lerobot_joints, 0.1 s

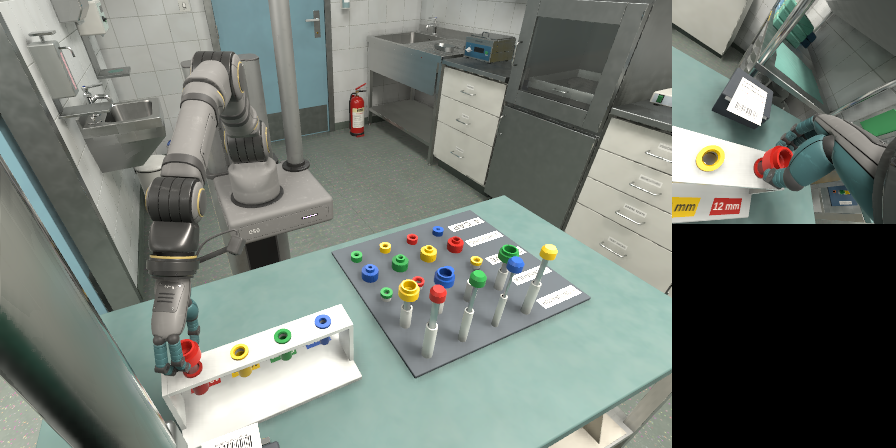R joints 19 33 -5 80 -5 30 11, 592 -222 154, -1 -2 -100, 87 -49 0, 29, tips 13 17 104, 18 58 105, 3 59 105. Torso joints 573. Base. Camera 972 -144 595, -75 32 -58, 41 91 -3
{"j1.pos": 18.8, "j2.pos": 33.4, "j3.pos": -4.9, "j4.pos": 80.0, "j5.pos": -5.2, "j6.pos": 30.1, "j7.pos": 10.8, "grip.pos": 36, "thumb_x.pos": 12.7, "thumb_y.pos": 17.3, "thumb_z.pos": 104.5, "index_x.pos": 17.8, "index_y.pos": 58.1, "index_z.pos": 105.2, "middle_x.pos": 3.4, "middle_y.pos": 59.4, "middle_z.pos": 105.4, "t1.pos": 573.1, "forward.pos": 0.0, "left.pos": 0.0, "turn_left.pos": 0.0}

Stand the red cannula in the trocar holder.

{"j1.pos": 18.5, "j2.pos": 35.3, "j3.pos": -5.3, "j4.pos": 82.0, "j5.pos": -5.4, "j6.pos": 26.3, "j7.pos": 11.4, "grip.pos": 17, "thumb_x.pos": 12.1, "thumb_y.pos": 31.3, "thumb_z.pos": 101.5, "index_x.pos": 16.8, "index_y.pos": 50.1, "index_z.pos": 103.2, "middle_x.pos": 4.2, "middle_y.pos": 53.4, "middle_z.pos": 103.4, "t1.pos": 573.2, "forward.pos": -0.1, "left.pos": 0.0, "turn_left.pos": 0.0}
